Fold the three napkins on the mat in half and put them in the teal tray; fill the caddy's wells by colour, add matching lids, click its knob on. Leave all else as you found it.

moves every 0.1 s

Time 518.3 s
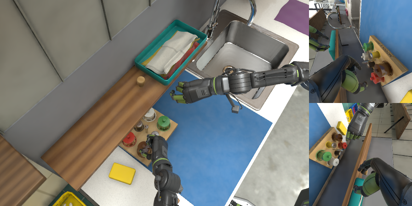C561 R526689369456563564417500444046t515516625i524577625m506577625r490540566l479539560e641666368 L493724326432562541449500414027t515482624i515424626m506456574r490460566l478461560e508681212

R481482484501507500500 L478501478
R482485486501506500500 L477501478t500501500i500499500
R484490489500505501500e477490491 L477501479
R486493491500504501500 L479501481t500501500
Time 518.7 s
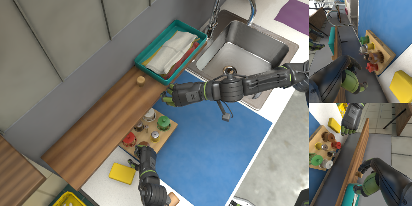C561 R519685364462562568413500451046t515516625i524577625m506577625r490540566l479539560e630661364 L483725317432561541449500414028t515482624i515423626m506456574r490460566l478461560e508679204

R486495495501503500500 L481501483
R485499498500502500500 L482501484t500501500
R483501502500502500500 L485501487e501488495
R481501504 L488500490t500501500i500499500e501489497
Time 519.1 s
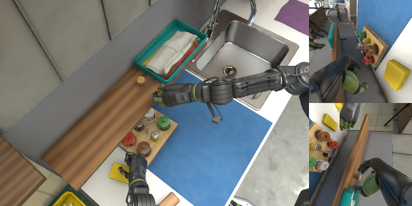C561 R510684363465562570411500455046t515516625i524577625m506577625r490540566l479539560e622660361 L474726310432561541449500414029t515483624i515423626m506456574r490460566l478461560e508675199

R480501506500501500500 L492500493e500497500
R479501507500501501500 L496499495
R480502508500501501500 L499500497
R481502508
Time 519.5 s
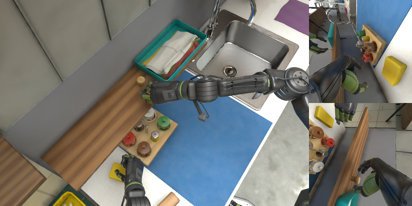C561 R500685367466563570410500456046t515516625i524577625m506577625r490540566l479539560e613661356 L472727308432561540449500414029t515484624i515422626m506456574r490460566l478461560e508674198

R484500507501501501500
R487500506
R491500505
R495500503500500500500
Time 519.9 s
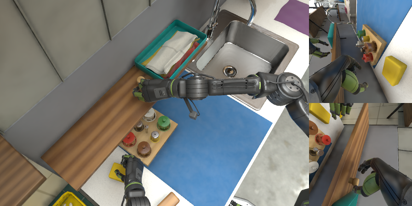C561 R494686369466562571410500457046t515516625i524577625m506577625r490540566l479539560e607663352 L472727308432562540449500414029t515484624i515422626m506456574r490460566l478461560e508674198

R499499502
R501499501
hold
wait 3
L503499501
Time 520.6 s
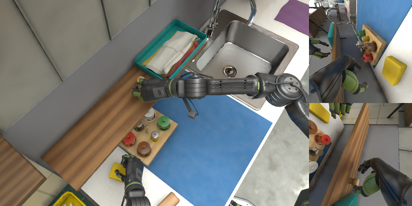C561 R494686370466562571410500457046t515516625i524577625m506577625r490540566l479539560e606663351 L472726308432562540449500414029t515484624i515422626m506456574r490460566l478461560e508674198

L504499501
hold
hold
hold
R501500502
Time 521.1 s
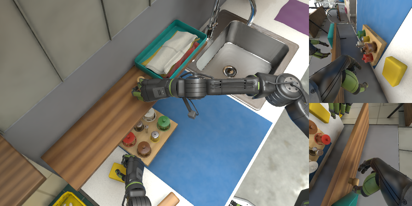C561 R494686370466562571410500457046t515516625i524577625m506577625r490540566l479539560e606663351 L472727308432562540449500414029t515484624i515422626m506456574r490460566l478461560e508674198

R499502506m500499500
R498504509
R497505511
R496505512
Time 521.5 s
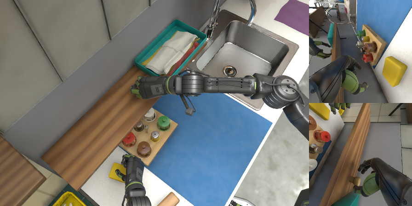C561 R492688374467562571410500457045t515516625i524577625m506577625r490540566l479539560e604665351 L472727308432562540449500414029t515484624i515422626m506456574r490460566l478461560e508674198

R497504511t500501500i500499500
R498502508
R499500506
R500500506
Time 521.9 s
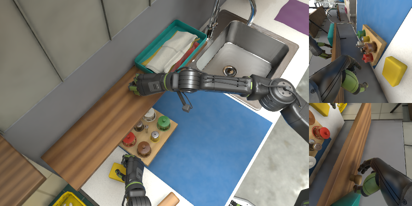C561 R490689378466562571410500457044t515517625i524576625m506577625r490540566l479539560e602666349 L472727308432562540449500414029t515484624i515422626m506456574r490460566l478461560e508674198

R500500505m500499500
R500500504
hold
R502499500
R502499500
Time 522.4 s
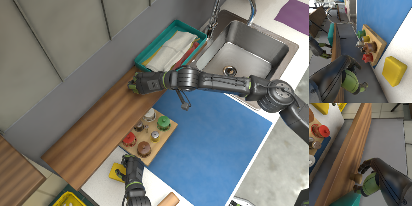C561 R489690380467562571410500457044t515517625i524576625m506576625r490540566l479539560e601667348 L472727308432562540449500414029t515484624i515422626m506456574r490460566l478461560e508674198

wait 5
R503499499
hold
R503499500
hold
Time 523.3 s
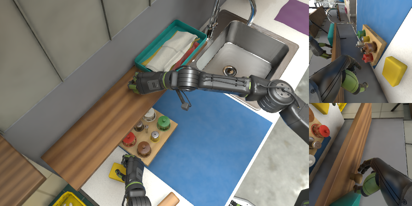C561 R489690380467562571410500457044t515517625i524576625m506576625r490540566l479539560e601667348 L472727308432562540449500414029t515484624i515422626m506456574r490460566l478461560e508674198

hold
Rt500506500i500495500m500495500
hold
Rt500506500i500495500m500495500
Rt500505500i500495500m500495500
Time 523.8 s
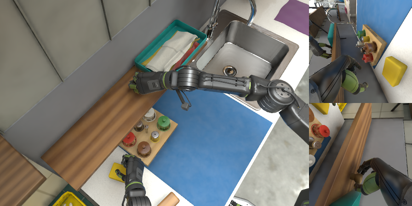C561 R489690380467562571410500457032t515523625i524571625m506570625r490540566l479539560e601667348 L472727308432562540449500414029t515484624i515422626m506456574r490460566l478461560e508674198

Rt500505500i500495500m500495500
Rt500506500i500495500m500495500
Rt500501500i500500499m500498500
Rt501510498i499496499m500497499l500500499
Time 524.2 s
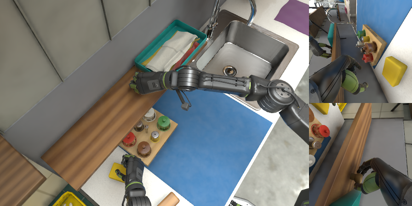C561 R489690380466562571410500457028t515525625i524568625m506567626r490540566l479539560e601667348 L472727308432562540449500414029t515484624i515422626m506456574r490460566l478461560e508674198

Rt502518495i499492498m500493497r500500497l500500497
Rt502521494i499490498m500492497
Rt501519494m500492496r500500497l501500497
Rt501519494i498489497m499491496r500500497l501501498
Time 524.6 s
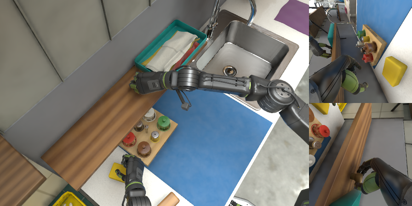C561 R489690380466562571410500457025t515527625i524568625m507566625r490540562l479540556e601667348 L472727308432562540449500414029t515484624i515422626m506456574r490460566l478461560e508674198

Rl501501498
Rr500500497l500500498
hold
Rm500491497r500501497l500500498
hold
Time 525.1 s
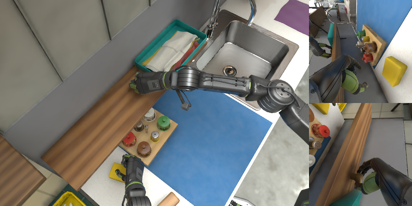C561 R489690380467562571410500457025t515527624i523568625m506566625r490541558l479540553e601667348 L472727308432562540449500414029t515484624i515422626m506456574r490460566l478461560e508674198

R503497499t503528490i499484496m500487495l500501498
R503495499t504535485i498481494m500483493r499501499
R503493499t504536485i498481494r499501499l500501499
R503492498
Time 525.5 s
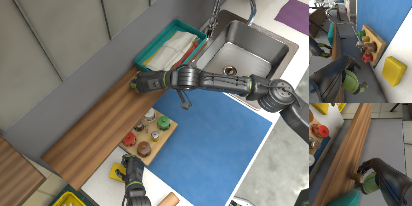C561 R490688379466562571410500457023t515528624i525567625m506566625r490542557l478541551e601666348 L472727308432562540449500414029t515484624i515422626m506456574r490460566l478461560e508674198

R505491495i497480494r500501499
R507492493t504537484i496480493m499483493
R509494491t505537483m499482492r500501499e505493503
R511495487t505538483i497479493
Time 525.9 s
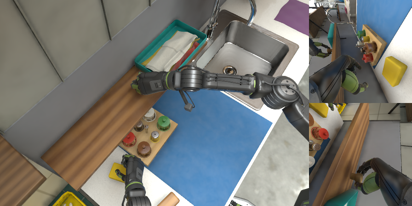C561 R492686376466562571410500457023t515528624i523567626m506565625r490543556l478541551e603664349 L472727308432562540449500414029t515484624i515422626m506456574r490460566l478461560e508674198

R512495484i498478492
R513496483
R514498482
R515499481499498500500t505539482m499481492
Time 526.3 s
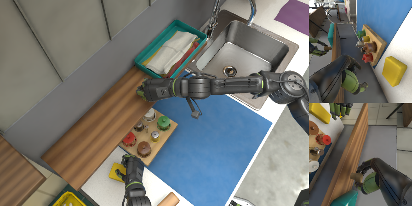C561 R497685368466562571410500457023t515528624i526566625m507566625r490543556l478541551e608661353 L472727308432562540449500414029t515484624i515422626m506456574r490460566l478461560e508674198

R516499480499495500500t506539481
R517500480500494500500t506540481i495479492m499480491
R517500480500493500500
R516501480500492500500i495478492e511499507
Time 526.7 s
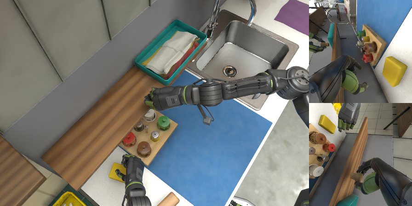C561 R503685359459562567415500448023t516528624i525567625m507565625r490543556l478541551e615662357 L472727308432562540449500414029t515484624i515422626m506456574r490460566l478461560e508674198

R514503482500492499500
R513504483500493499500
R512508484499493500500
R511511485499493500500
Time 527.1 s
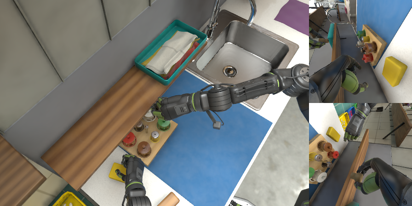C561 R507687352453562563420500440023t516528624i525567625m507565625r490543556l478541551e620662360 L472727308432561540449500414029t515484624i515422626m506456574r490460566l478461560e508674198

R509513488500494500500
R506514490500494500500
R504516492500493500500
R501516494500492500500
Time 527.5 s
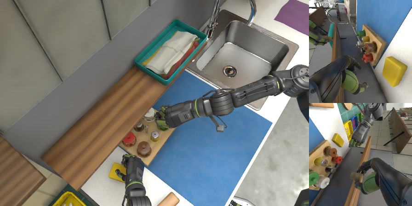C561 R510695347446562557428500431023t516528624i525567625m507565625r490543556l478541551e623666362 L472727308432562540449500414029t515484624i515422626m506456574r490460566l478461560e508674198

R500518495500492500500
R499519496500492500500
R499520496500492500500e500508501
R499519497499493500500
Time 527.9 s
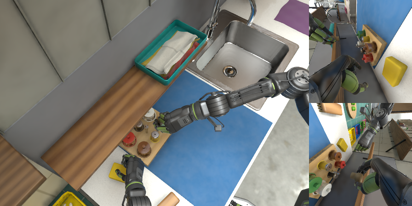C561 R508704345439562550437500423023t516528624i525567625m507565625r490543556l478541551e623670363 L472727309432562540449500414029t515484624i515422626m506456574r490460566l478461560e508674198

R499519497499494500500
R499519496500496500500 L502499500
R498518497500497500500
R497517498
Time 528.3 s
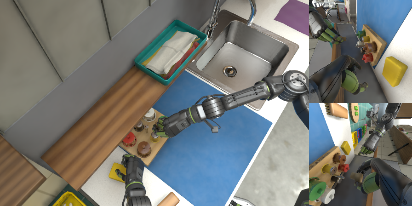C561 R507711344437562546441500419023t516528624i525567625m507565625r490543556l478541551e622675363 L472727309432562540449500414029t515484624i515422626m506456574r490460566l478461560e508674198

R494516500
R491515503
R491513504
R491510505
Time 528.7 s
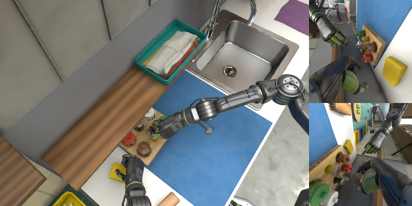C561 R503719345437563546441500419023t516528624i525567625m507565625r490543556l478541551e619679362 L472727309432562540449500414029t515484624i515422626m506456574r490460566l478461560e508674198

R491506505
R493503505
R493501506
R492501506501500501500
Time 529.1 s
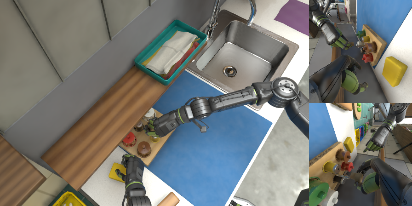C561 R498721348437562546441500419023t516528624i525567625m507565625r490543556l478541551e615681360 L472727309432562540449500414029t515484624i515422626m506456574r490460566l478461560e508674198

R493501506
R494500505e491500495
R495500504
R497499503
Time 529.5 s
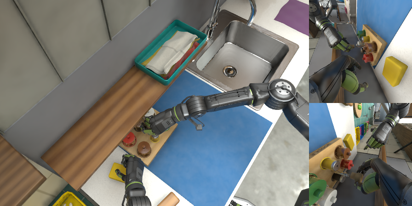C561 R495722351436562546441500419023t516528624i525567625m507565625r490543556l478541551e613681358 L472727309432561540449500414029t515484624i515422626m506456574r490460566l478461560e508674198

R499500502
hold
Rt504540481m498482492
hold
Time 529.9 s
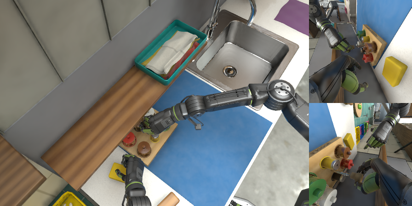C561 R494722351436562546441500419022t516528624i524567625m505565625r490543556l478541551e612681358 L472727309432562540449500414029t515484624i515422626m506456574r490460566l478461560e508674198

hold
R502499500
R502500500
R502501501
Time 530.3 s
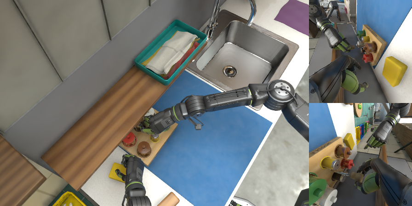C561 R494722351436562546441500419022t516529624i524567625m504565625r490543556l478541551e612682358 L472727309432562540449500414029t515484624i515422626m506456574r490460566l478461560e508674198

R502502501
R502502500
R502501499
R502501499
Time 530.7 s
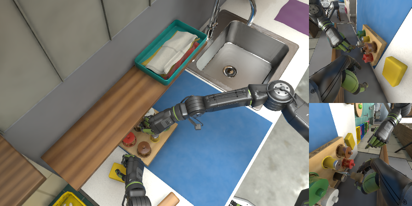C561 R494724352436562546441500419022t516529624i524567625m504565625r490543556l478541551e612682358 L472727309432562540449500414029t515484624i515422626m506456574r490460566l478461560e508674198

R502502499
R502502499t503539481i497477491m501482492
R502501499
R502501499
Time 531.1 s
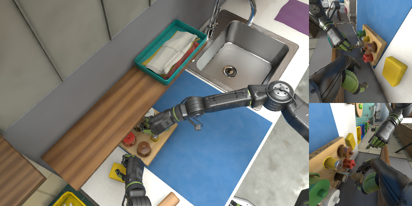C561 R494725352436562546441500419022t515529624i526566625m505565625r490543556l478541551e612683358 L472727309432562540449500414029t515484624i515422626m506456574r490460566l478461560e508674198

hold
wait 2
R502499499
R502500499
R502501499
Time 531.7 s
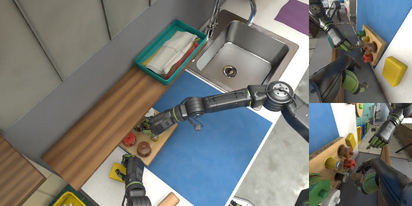C561 R494726352436562546441500419022t515529624i526566625m506565625r490543556l478541551e612683358 L472727309432562540449500414029t515484624i515422626m506456574r490460566l478461560e508674198

R502501499
R502502499
R502502499501500499500
R502502499
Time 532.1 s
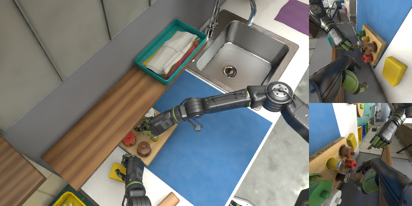C561 R494727352437562547441501419022t515529624i526566625m506565625r490543556l478541551e612684357 L472727309432562540449500414029t515484624i515422626m506456574r490460566l478461560e508674198

R502502499501500500500
R502502499
R502503499
hold
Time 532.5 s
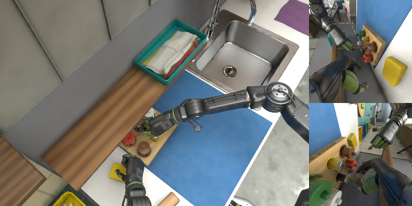C561 R494728351436561547441502419022t513529624i526565625m506565625r490543556l478541551e611684357 L472726308432561540449500414029t515484624i515422626m506456574r490460566l478461560e508674198

hold
R502502500
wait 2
R502503500t507539481i494478491
R502504500
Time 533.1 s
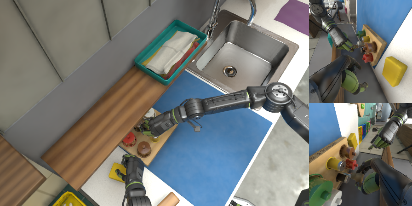C561 R494728351436561547441502419022t513529624i526565625m505566625r490543556l478541551e611684357 L472727309432561540449500414029t515484624i515422626m506456574r490460566l478461560e508674198

R502504500
R502504500
R502504500t510539482i499478492m500480491
R502505500
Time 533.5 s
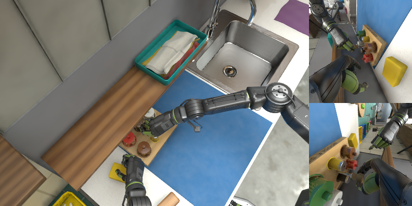C561 R494728351436561547441502419022t511529624i522566625m505566625r490543556l478541551e611685357 L472726309432561540449500414029t515484624i515422626m506456574r490460566l478461560e508674198

hold
hold
hold
R502504500
R502503500t511539482
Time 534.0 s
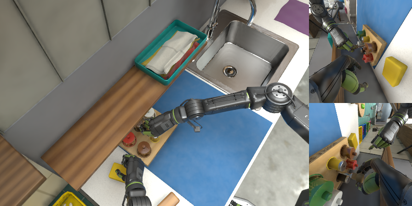C561 R494728351436561547441502419021t512529624i524565625m505566625r490543556l478541551e611685357 L472726309432561540449500414029t515484624i515422626m506456574r490460566l478461560e508674198

R502501500
R502500500
R502499500
R502498499
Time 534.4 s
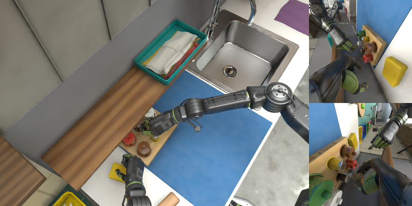C561 R494728352437561547441502419022t514528624i524565625m505565625r490543556l478541551e611685357 L472727309432562540449500414029t515484624i515422626m506456574r490460566l478461560e508674198

R502497499
R502496499
R502495498t508540481i496478491
hold
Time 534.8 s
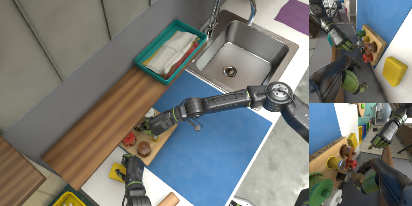C561 R494727352437562547441502419022t517528624i523565625m505563625r490543556l478541551e612684357 L472727309432562540449500414029t515484624i515422626m506456574r490460566l478461560e508674198

R501496498
Rt504541481m501484492
R501496497
hold
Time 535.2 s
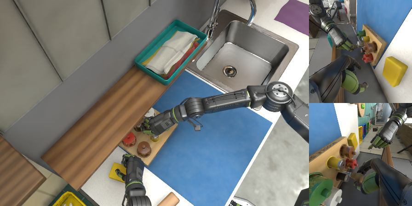C561 R494727352437562547441502419022t518528624i523565625m506563625r490543556l478541551e612684357 L472727309432562540449500414029t515484624i515422626m506456574r490460566l478461560e508674198

Rt502538483i498479492m500486493
Rt501531488i498483494m500489495
Rt500527491i498485495m500491496
Rt501524493i497487496m499492497
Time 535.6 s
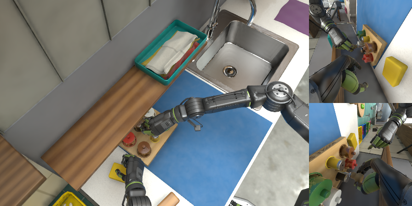C561 R494727352437562547441502419023t516527625i524565625m507564625r490543556l478541551e612684357 L472726309432561540449500414029t515484624i515422626m506456574r490460566l478461560e508674198

Rt501521493i497488496m500493497
Rt501520494i498490497m500494497
Rt501519494i498491497
Rt502518495
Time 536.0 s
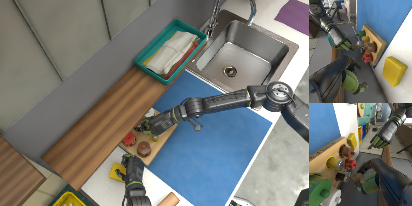C561 R494726352437562547441502419023t515527624i523566625m507565625r490543556l478541551e612684357 L472727309432562540449500414029t515484624i515422626m506456574r490460566l478461560e508674198

Rt502517496i498491498m500494498
Rt502516496
Ri499492498
hold
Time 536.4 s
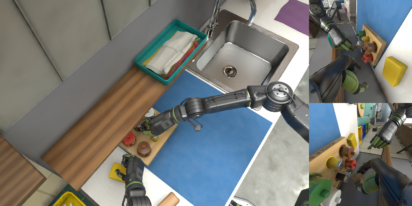C561 R494726352437562547441502419024t515527625i523566625m507565625r490543556l478541551e612684357 L472727309432562540449500414029t515484624i515422626m506456574r490460566l478461560e508674198

R501498499t502516496
R501496499
R502495499
R502495499
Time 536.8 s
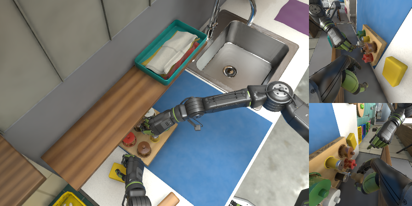C561 R494726352437562547441502419024t515527625i523566625m507565625r490543556l478541551e612683357 L472727309432562540449500414029t515484624i515422626m506456574r490460566l478461560e508674198

R502495499
R502495499
R502496499
R502497500
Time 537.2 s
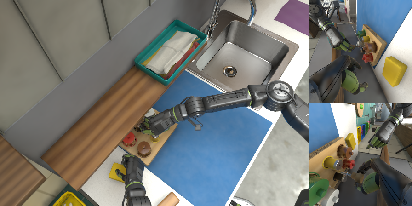C561 R494724351437561547441502419024t515527625i523566625m507565625r490543556l478541551e612683358 L472727309432562540449500414029t515484624i515422626m506456574r490460566l478461560e508674198

R502498500
R502498500
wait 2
Rt502520494i498490497m499492497
Rt504532488i498484495m499486495r500500501
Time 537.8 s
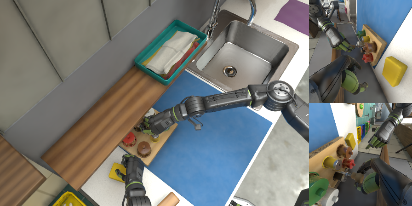C561 R494724352437562547441502419024t515527625i523566625m507565625r490543556l478541551e612683358 L472727309432562540449500414029t515484624i515422626m506456574r490460566l478461560e508674198

Rt505541481i497479492m499481492
Rm499481491
Ri497478491r500500499
Rt505540481m499480491
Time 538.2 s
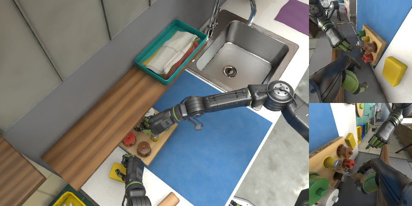C561 R494724352437562547441502419022t515529624i523566625m506565625r490543557l478541551e612683358 L472727309432562540449500414029t515484624i515422626m506456574r490460566l478461560e508674198

hold
hold
R502499499502500499500
R502499498504500499500
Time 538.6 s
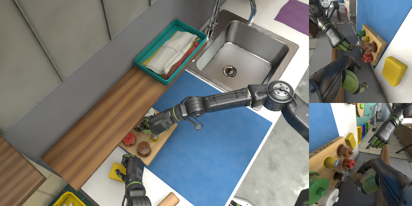C561 R494724352437561548441503419022t515528624i523565625m506565625r490543556l478541551e612682357 L472727309432562540449500414029t515484624i515422626m506456574r490460566l478461560e508674198

R501499498505500498500
R501499498506500498500e494491497
R501499498505500498500
R502499498504500499500
